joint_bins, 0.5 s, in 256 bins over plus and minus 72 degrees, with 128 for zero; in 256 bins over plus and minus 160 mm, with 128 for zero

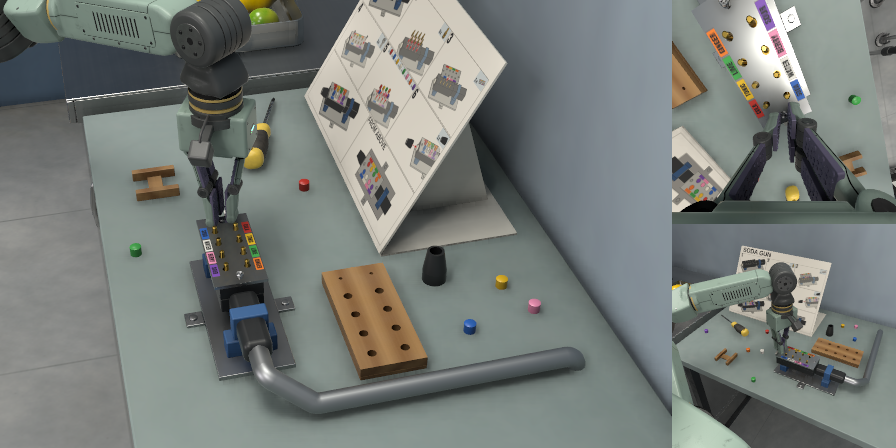R joints -63 111 72 108 64 99 65, 657 33 87, 0 0 -100, -91 41 0, 8. Torso joints 582. Camera 521 -1103 905, 19 78 -60, 97 -24 0

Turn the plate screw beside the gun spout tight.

131 123 125 127 132 133 162 0 128
